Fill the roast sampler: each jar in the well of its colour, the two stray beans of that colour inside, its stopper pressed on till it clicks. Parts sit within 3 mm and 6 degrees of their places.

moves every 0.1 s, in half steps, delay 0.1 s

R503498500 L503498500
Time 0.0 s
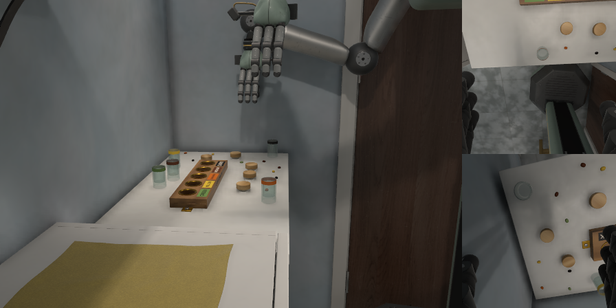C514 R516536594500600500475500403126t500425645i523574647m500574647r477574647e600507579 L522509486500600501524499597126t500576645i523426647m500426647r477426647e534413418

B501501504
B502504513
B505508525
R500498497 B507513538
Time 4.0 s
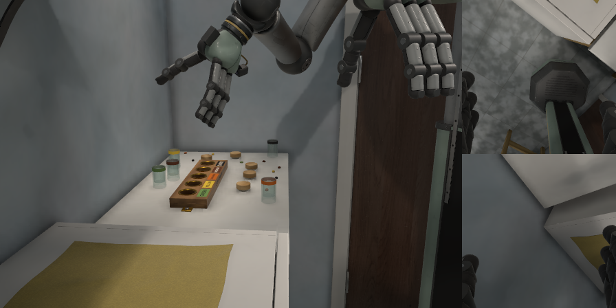C514 R478520454436575484566544439126t500425645i523574647m500574647r477574647e543504543 L548509386500600501459499591126t500576645i523426647m500426647r477426647e599413340

hold
hold
hold
hold
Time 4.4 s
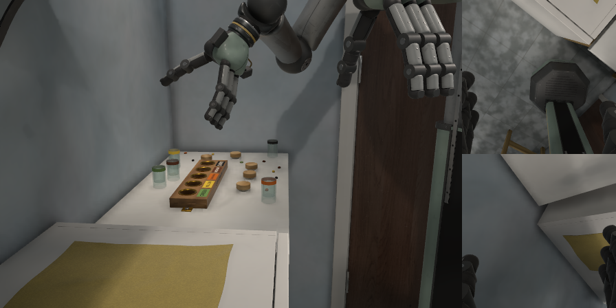C514 R480521453436575482568544441126t500425645i523574647m500574647r477574647e543503545 L548509386500600501459499591126t500576645i523426647m500426647r477426647e599413340

hold
hold
R503498503
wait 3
R502494499498498501500
R501488492497494505500
R501478480498486510500
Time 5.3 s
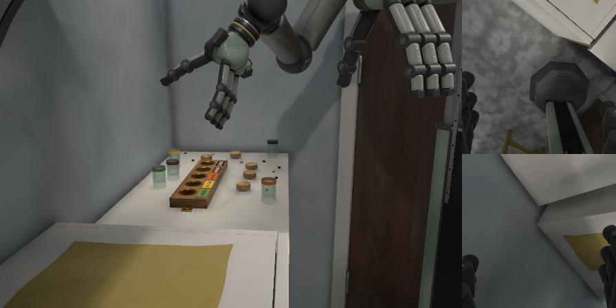C514 R480520453436574481568544442126t500425645i523574647m500574647r477574647e543503545 L548509386500600501459499591126t500576645i523426647m500426647r477426647e599413340

R502468469498480513500
R505464461498472515500e454468505
R513462457496466517500e442454513
R521468463499462514500e443446520
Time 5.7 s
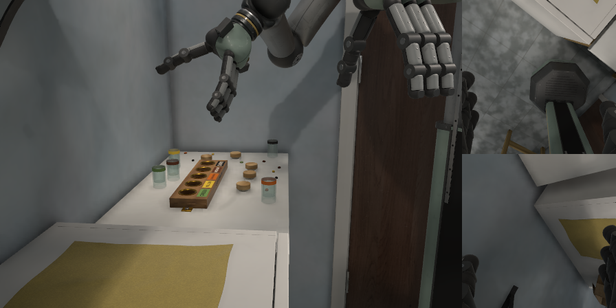C514 R480514446433568470572550451126t500425645i523574647m500574647r477574647e536498547 L548509386500600501459499591126t500576645i523426647m500426647r477426647e599413340

R529476469503458513500e442438524
R535488485508458509500e443430529
R538502504512458505500e445422535
R536516527517460498500e452416539
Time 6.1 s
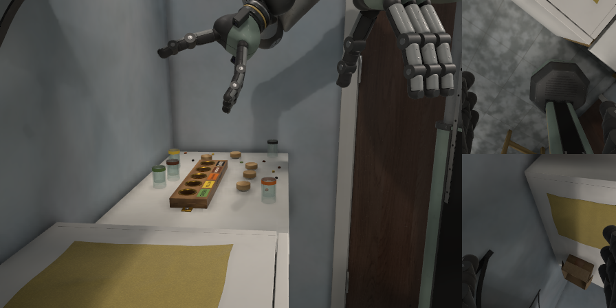C514 R486509439438562452577558475126t500425645i523574647m500574647r477574647e523484553 L548509386500600501459499591126t500576645i523426647m500426647r477426647e599413340

R533528550522466494500e460414543
R531534572525472489500e469412543
R527536588528478483500e477416544
R523534599530486482500e487422540
